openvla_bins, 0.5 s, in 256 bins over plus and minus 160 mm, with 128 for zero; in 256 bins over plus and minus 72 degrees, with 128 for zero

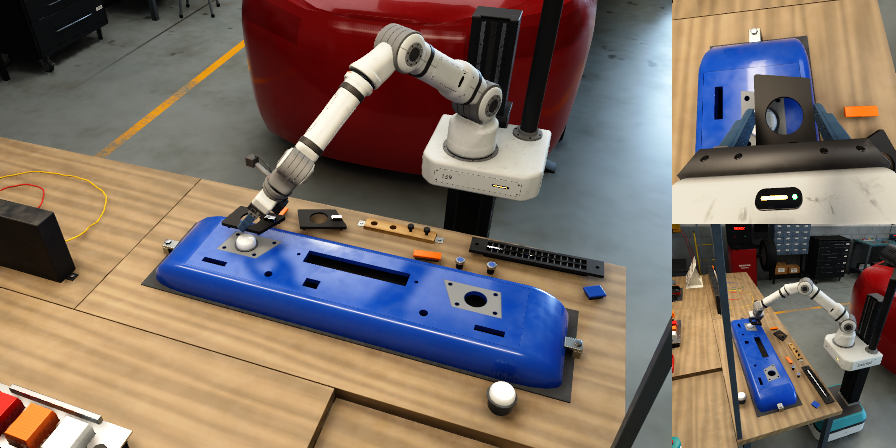R -214 -19 1525, -54 50 67, 36 -58 73, 79. Base. Camera 1060, -2 -79 -62

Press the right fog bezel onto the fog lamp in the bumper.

129 130 127 128 128 128 153 128 128 128
